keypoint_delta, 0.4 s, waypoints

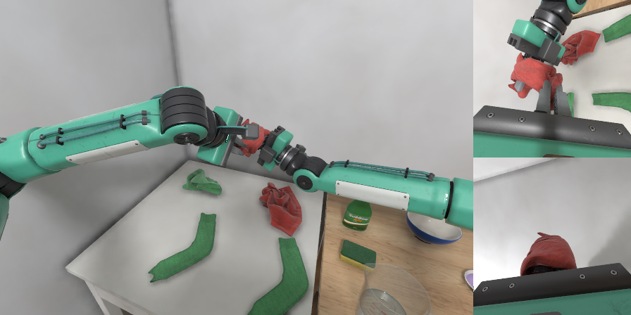R 27 247 575, -76 -34 55, -25 94 22, 4. L 9 253 476, 44 62 64, -35 78 -52, 6. Base. Head 12 30. Camera 1399, 0 50 86, 100 0 0

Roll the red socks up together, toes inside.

R498499498508497507496504495 L501499503502496503498503498 B500500500 E500501
